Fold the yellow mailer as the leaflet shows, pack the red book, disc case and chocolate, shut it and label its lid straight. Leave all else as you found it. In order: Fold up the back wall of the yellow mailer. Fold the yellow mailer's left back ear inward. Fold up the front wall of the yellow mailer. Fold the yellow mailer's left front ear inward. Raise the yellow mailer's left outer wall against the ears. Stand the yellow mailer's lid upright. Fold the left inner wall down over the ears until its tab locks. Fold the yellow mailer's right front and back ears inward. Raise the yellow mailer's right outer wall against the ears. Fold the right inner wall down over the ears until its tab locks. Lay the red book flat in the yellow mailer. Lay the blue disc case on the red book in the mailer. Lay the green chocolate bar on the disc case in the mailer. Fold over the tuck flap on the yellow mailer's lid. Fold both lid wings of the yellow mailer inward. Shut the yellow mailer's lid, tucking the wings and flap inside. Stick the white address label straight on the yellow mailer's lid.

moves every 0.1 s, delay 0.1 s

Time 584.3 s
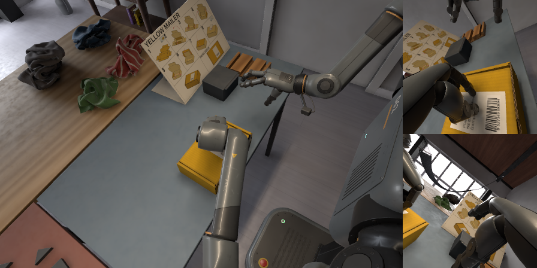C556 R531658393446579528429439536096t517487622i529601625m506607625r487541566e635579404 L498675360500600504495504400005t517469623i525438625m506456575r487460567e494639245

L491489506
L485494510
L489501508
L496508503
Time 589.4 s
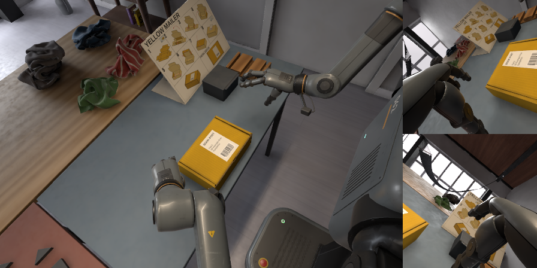C556 R531658393446579528429439536096t517487622i529601625m506607625r487541566e635579404 L465654315494598516535517408071t517513622i529395623m506456575r487460567e504626200

hold
hold
hold
hold
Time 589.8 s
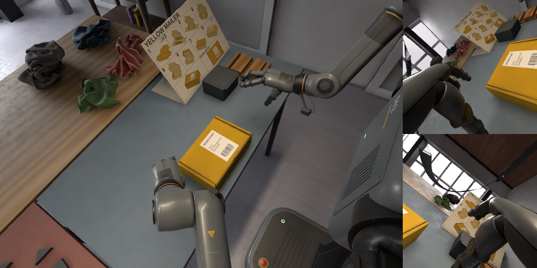C556 R531658393446579528429439536096t517487622i529601625m506607625r487541566e635579404 L465654315494598516535517408071t517513622i529395623m506456575r487460567e504626200

done
